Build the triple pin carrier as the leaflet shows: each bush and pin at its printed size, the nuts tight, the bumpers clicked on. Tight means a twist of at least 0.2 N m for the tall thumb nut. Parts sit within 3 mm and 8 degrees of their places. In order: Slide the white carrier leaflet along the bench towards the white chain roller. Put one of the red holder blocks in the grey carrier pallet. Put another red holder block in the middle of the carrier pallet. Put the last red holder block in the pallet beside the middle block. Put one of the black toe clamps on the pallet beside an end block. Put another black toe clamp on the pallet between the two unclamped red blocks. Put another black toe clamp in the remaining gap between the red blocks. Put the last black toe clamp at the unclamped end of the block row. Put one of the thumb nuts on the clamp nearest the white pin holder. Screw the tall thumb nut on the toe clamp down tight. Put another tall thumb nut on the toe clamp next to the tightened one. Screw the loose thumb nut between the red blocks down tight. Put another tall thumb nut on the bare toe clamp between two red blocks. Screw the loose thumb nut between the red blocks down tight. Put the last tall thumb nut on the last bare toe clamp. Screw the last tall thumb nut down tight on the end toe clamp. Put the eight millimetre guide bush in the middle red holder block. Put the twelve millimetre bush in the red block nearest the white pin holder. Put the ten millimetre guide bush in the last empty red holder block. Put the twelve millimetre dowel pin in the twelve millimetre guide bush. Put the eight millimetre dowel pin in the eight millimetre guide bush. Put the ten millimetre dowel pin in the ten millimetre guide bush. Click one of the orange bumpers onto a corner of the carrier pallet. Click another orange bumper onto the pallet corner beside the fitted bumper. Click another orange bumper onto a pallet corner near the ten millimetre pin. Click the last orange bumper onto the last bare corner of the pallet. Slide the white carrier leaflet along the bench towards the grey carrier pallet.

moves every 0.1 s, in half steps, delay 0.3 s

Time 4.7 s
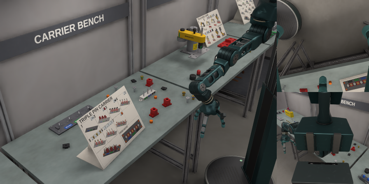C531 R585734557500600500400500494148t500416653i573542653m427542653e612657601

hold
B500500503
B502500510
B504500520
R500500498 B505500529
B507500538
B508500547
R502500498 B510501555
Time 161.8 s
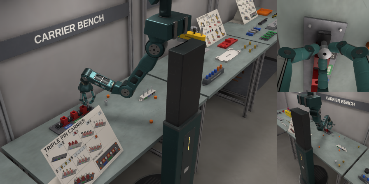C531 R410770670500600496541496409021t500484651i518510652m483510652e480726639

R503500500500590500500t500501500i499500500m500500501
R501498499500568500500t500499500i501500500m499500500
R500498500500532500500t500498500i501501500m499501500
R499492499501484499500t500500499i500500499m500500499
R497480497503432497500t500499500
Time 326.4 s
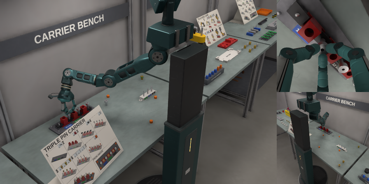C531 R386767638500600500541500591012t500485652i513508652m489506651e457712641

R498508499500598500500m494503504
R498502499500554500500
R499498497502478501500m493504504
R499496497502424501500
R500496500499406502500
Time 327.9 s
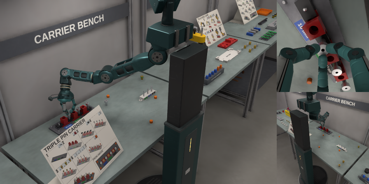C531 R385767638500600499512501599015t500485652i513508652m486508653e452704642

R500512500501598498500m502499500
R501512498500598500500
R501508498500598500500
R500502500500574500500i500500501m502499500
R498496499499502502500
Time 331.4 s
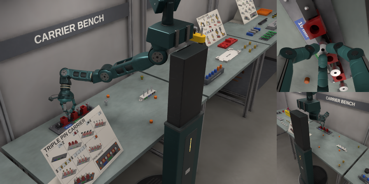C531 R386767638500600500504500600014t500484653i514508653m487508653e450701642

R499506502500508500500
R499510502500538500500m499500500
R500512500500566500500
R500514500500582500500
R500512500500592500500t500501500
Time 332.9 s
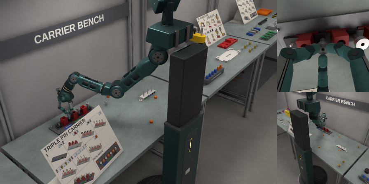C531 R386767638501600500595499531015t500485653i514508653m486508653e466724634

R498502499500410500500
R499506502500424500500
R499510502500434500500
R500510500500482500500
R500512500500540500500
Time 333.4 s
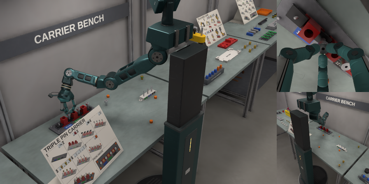C531 R385766638500600500536500593014t500485653i514508653m487508653e456712640

R500514500498574499500
R500514500500588500500t500499500i500500499
R500514500500596500500
R501514498500598500500
R501512498500598500500
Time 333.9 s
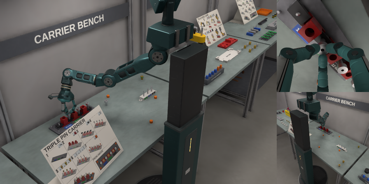C531 R385767638500600500538500592014t500485653i513508653m487508652e456711641

R498506499500600500500
R498502499500568500500
R498496499502492501500
R498492499502432501500i500500501
R499494502499410502500
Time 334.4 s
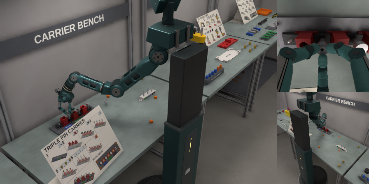C531 R386767638501600499596500527014t500484652i513508652m487507652e466724634

R499496502499404502500
R499498502499404502500
R497500501499410502500
R498506499499420502500
R497508501500430500500
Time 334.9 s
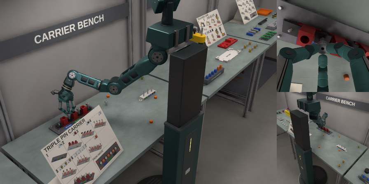C531 R386766638500600500563500578015t500484652i514508653m487508653e460716639

R499508502500462500500
R500510500500520500500
R500514500500562500500
R500514500500584500500
R500514500501594498500t500501500
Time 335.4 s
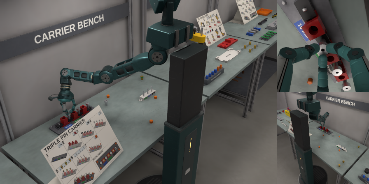C531 R385767638500600500513500599015t500484652i513508653m487508652e453706641

R501512498500598500500i500500499
R499512497500598500500
R498508499500598500500i499500499
R498504499500590500500
R498498499501526503500i499500500
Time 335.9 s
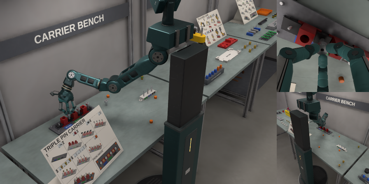C531 R386767638500600500575500566014t500484653i514508653m487507652e463720638

R498494499501450503500m499500501
R500494500499414502500
R499494502499406502500
R499498502499404502500
R499498502500404500500
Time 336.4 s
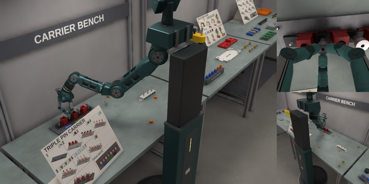C531 R386767638501600500594500535014t500485652i514508652m487508653e466724635

R498502499500416500500
R498508499499428502500
R499510502499444502500
R499510502500494500500m501500499
R499512502501548498500
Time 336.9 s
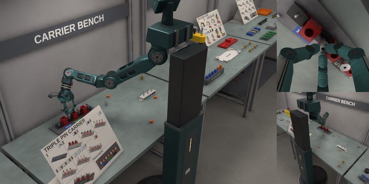C531 R386766638500600500532500595014t500485652i513508652m486508653e456710641

R499514502500578500500
R500514500500592500500i500500501
R500512500500596500500
R500512500500598500500m501499501
R501510498501600498500t500499500
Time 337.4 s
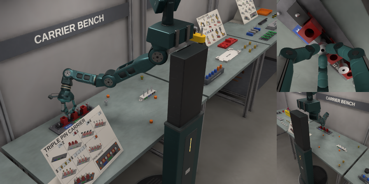C531 R385767638500600500549501587014t500485652i513507652m486508652e459716639

R501506498500600500500i501501501
R501502498499554502500
R500496500499476502500m501499500
R500494500502424501500
R497494501502408501500t500501500
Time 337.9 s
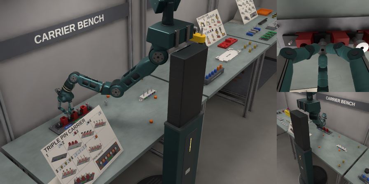C531 R386767638500600499598500519014t500484652i513507652m487508653e466725633

R497496501499404502500m499500500
R499498502499404502500
R499502502499412502500
R497506501498424499500
R497508501500432500500
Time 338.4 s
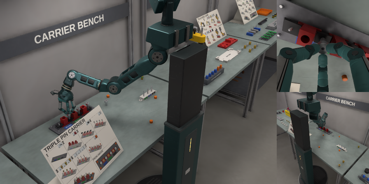C531 R386766638500600500567500574014t500485652i514508653m487507653e461718638

R500508500500472500500
R502512501500530500500
R500514500500568500500
R500514500500586500500i500500499
R501514498501594498500
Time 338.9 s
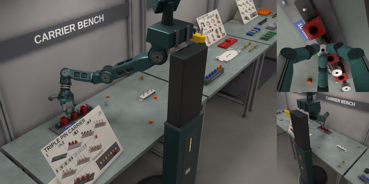C531 R385767638500600500511500599014t500485652i514508653m486508653e452704642

R501514498500598500500
R500512500500600500500i499500500
R500508500500598500500
R498504499500588500500
R498504499502554501500
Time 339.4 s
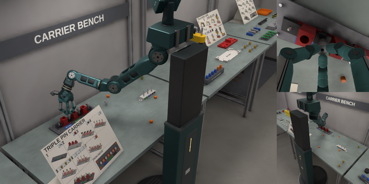C531 R386767638500600500578500563014t500485652i514508652m487508652e463720637

R498504499501520503500
Rt500499500
hold
R498504499502492501500
R500498500502456501500
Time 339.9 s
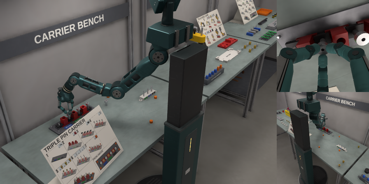C531 R386767638500600499600500508014t500485652i514508652m487508652e467725633

R500494500500422500500
R499494502500408500500
R499496502499404502500
R500498500499404502500
R498500499500408500500
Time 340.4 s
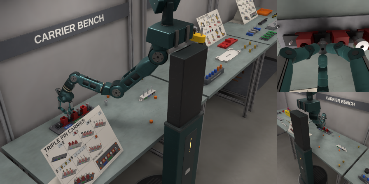C531 R386767638500600500592500539015t500484652i513508652m487508653e465723635

R497504501500418500500
R497508501498428499500
R499510502498452499500
R502510501500508500500
R501514503500556500500
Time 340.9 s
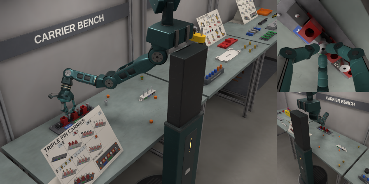C531 R385767638500600500530500595014t500484652i513508652m487508653e455710641

R500514500500580500500
R500514500500592500500t500501500
R501514498500598500500
R499512497500600500500i501500501
R499510497500598500500
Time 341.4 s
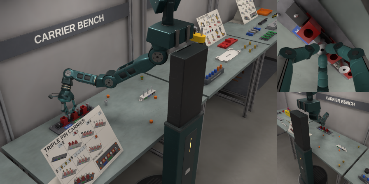C531 R386767638500600500544500590014t500484652i513507652m487508652e457713640

R499506497500596500500
R499500497500540500500
R498494499502462501500
R500494500501418503500
R499494502499406502500
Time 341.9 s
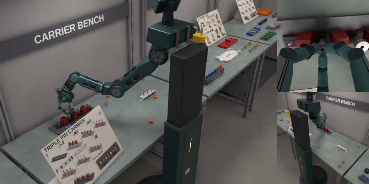C531 R386767638500600499598500518014t500485652i513508653m487508652e466724634

R499498502499404502500
R499498502499404502500i500500499
R498502499500414500500
R497506501500426500500
R499510502500436500500
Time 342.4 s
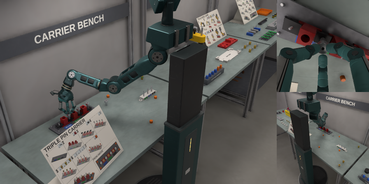C531 R386766638500600500564500577014t500485652i514508653m487508653e461718639

R500510500500484500500
R499512502500542500500
R500514500500574500500
R500514500500588500500
R500514500500596500500
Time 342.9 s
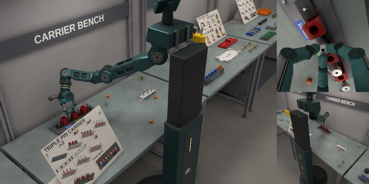C531 R385767638500600500512500599014t500485652i514508652m487508652e452704642

R500514500500598500500
R498512499500598500500i499500501
R498508499500598500500
R498502499502568501500
R498496499502494501500
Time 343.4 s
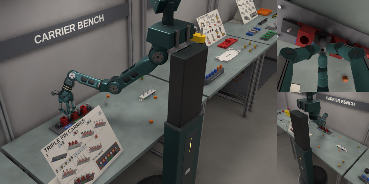C531 R386767638500600500580500560014t500485652i514508652m487507652e463721637

R501494498499432502500t500499500
R500494500499408502500
R499496502499404502500i499500499
R499498502499404502500
R497500501499410502500t500501500
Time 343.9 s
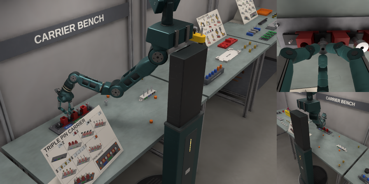C531 R386767638501600499591500542014t500485652i514508653m487508653e465723635

R497504501499422502500
R497510501500430500500
R500510500500460500500
R500510500500518500500
R499514502500560500500
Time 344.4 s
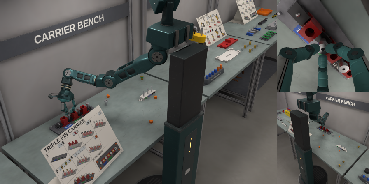C531 R385767638500600500528501596014t500485652i513507652m487508653e455710641

R500514500500580500500
R501514498501592498500i501500500
R501514498501598498500
R501514498500598500500
R501510498500598500500
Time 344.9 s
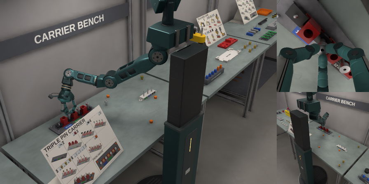C531 R385767638500600500546501589014t500485652i513507652m487508652e458713640

R498506499500594500500t500499500
R498500499502534501500i500500501
R498494499501456503500
R500492500499416502500
R499494502499406502500
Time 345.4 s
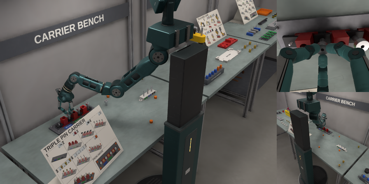C531 R386767638501600499598499520014t500485652i513508652m487508652e466724634

R499498502499404502500t500501500i500500499
R499500502499404502500
R498504499500414500500
R497506501500426500500
R497508501500440500500
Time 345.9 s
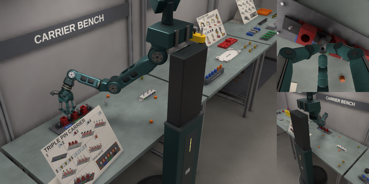C531 R386766638500600500563500578014t500484652i513508653m487508653e461718639

R500508500499488502500
R499512502500542500500
R502514501500572500500
R500514500500588500500
R501514498501596498500
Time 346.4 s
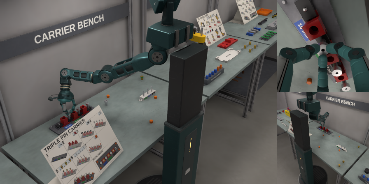C531 R385767638500600500513500599014t500485652i514508652m486508652e452704642

R499514497501598498500
R499512497500600500500
R500508500500600500500t500499501
R498502499502568501500
R498496499501492503500
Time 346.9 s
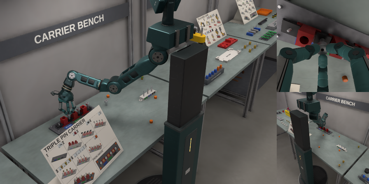C531 R386767638501600500585500553014t500485652i514508652m487508652e465722636

R500494500501432503500
R499494502499408502500
R499496502500404500500t500500499
R499498502500404500500
R498500499499408502500
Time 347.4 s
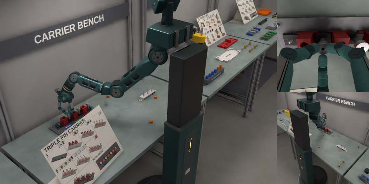C531 R386767638500600500591500542015t500484653i514508652m487508653e465723635

R498504499499420502500
R497510501500432500500
R499508502500448500500
R501506503500474500500
R499506502500492500500
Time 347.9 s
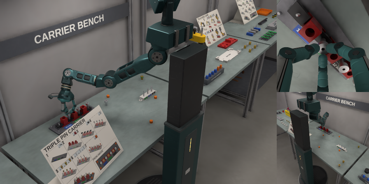C531 R385767638500600500521500598015t500484652i514508652m487508653e452705641

hold
Ri499499500
R499508502500516500500
R499510502500546500500
R499514502500568500500
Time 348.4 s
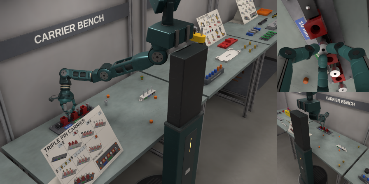C531 R386767638500600499502501600015t500484652i514508652m487508652e450700642

R500514500500582500500i500500501
R501514498501592498500
R499514497501598498500
R499512497500598500500t500501501
R499510497500598500500
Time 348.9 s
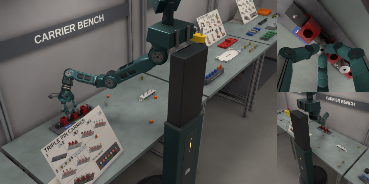C531 R386767638500600500553500585014t500484652i513507652m487507652e460717639

R499506497500594500500
R499500497501532503500m500500501
R500494500501456503500
R500494500500416500500
R499496502499406502500
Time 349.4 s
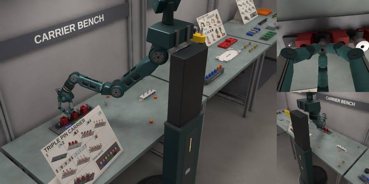C531 R386767638501600499598499520014t500485653i513508653m487508652e466724634

R499498502499404502500t500500499m500500499
R497500501499404502500
R498502499499414502500
R499506502500426500500
R499510502500440500500
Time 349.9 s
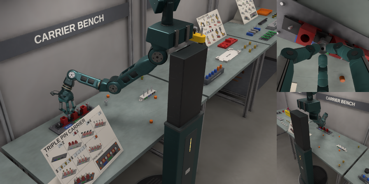C531 R386767638500600500563500578014t500485653i513508653m487508653e461718639

R500510500500488500500
R501512498500542500500
R501514498501572498500i501501500
R501514498499588497500
R501514498498596499500t500499501
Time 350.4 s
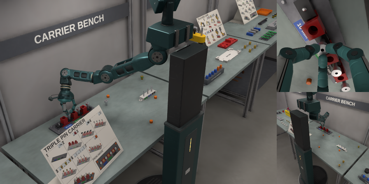C531 R385767638499600500513500599013t500485652i512507653m486508652e452704642

R501514498500598500500m501500501
R501512498500600500500
R501508498500598500500i501501500
R499502497500568500500
R498498499502494501500
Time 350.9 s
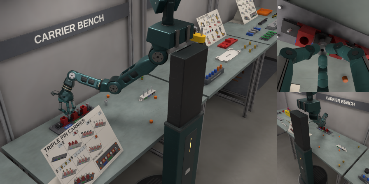C531 R386768638500600500580500560014t500485652i513507652m487508652e463721637

R498494499502432501500
R499494502499408502500i499500500
R499496502499404502500
R499498502499404502500
R497500501499408502500
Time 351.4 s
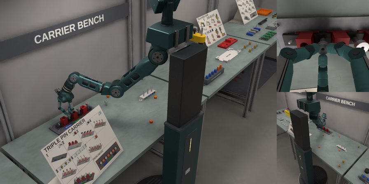C531 R386767638501600500591499542014t500484653i514508652m487507653e465723635

R498504499499422502500
R499508502500432500500
R499510502500460500500
R499512502500516500500
R499514502500560500500
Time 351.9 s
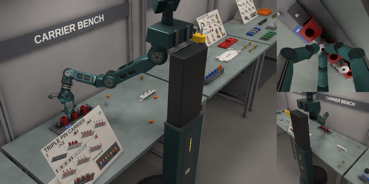C531 R385767638500600500528500596014t500484653i513508652m487508653e455710641

R500514500500582500500
R498514499501592498500t500501499m499500500
R498514499501598498500
R500514500500600500500i500500501
R500510500499598502500m499500501
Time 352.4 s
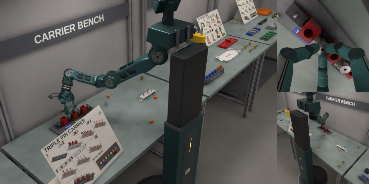C531 R386767638500600500546500589014t500484653i513508652m487507652e458714640

R500506500499594502500
R499500497500534500500
R499494497502456501500i501501501
R500494500501414503500
R499496502499404502500m501500500
